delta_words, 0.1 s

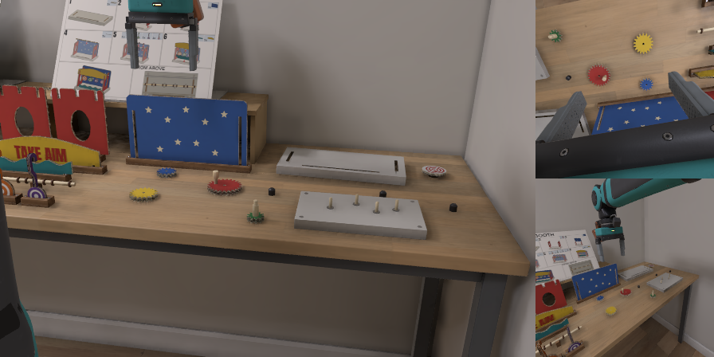R -196 149 993, 0 100 -3, -100 0 9, 103. Camera 1210, 1 36 93, 100 -2 0

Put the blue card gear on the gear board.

R left 3 down 19 away 11 tipnear 2 ccw 12 close 5
